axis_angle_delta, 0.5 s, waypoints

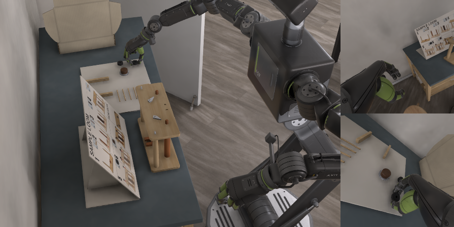R 433 -645 21, 0 1 -100, 97 -23 0, 20, tips 15 28 124, 24 62 125, 7 63 125, -10 40 61, -21 40 55. L 377 424 300, 4 -27 -96, -99 8 -7, 36, tips 15 -21 124, 23 -72 126, 6 -72 126, -10 -40 66, -21 -39 60. Base. Camera 779 1195 1410, -20 -71 -68, -96 28 0

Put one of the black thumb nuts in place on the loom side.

right position: 0.1 0.3 1.2; rotation: 0.08 0.05 1.00 0.5; gripper: 0.4; thumb: 0.1 1.4 -0.4; index: -0.1 -0.7 -0.2; middle: -0.1 -0.7 -0.3; ring: 0.0 0.0 -0.3; little: 0.0 0.1 -0.3
left rotation: -0.91 0.42 -0.03 0.1; gripper: 3.6; thumb: 0.0 0.0 0.0; index: 0.0 0.0 0.0; middle: 0.1 0.0 0.0; ring: 0.0 0.0 0.0; little: 0.0 0.0 -0.1
base: 0.0 0.0 0.0
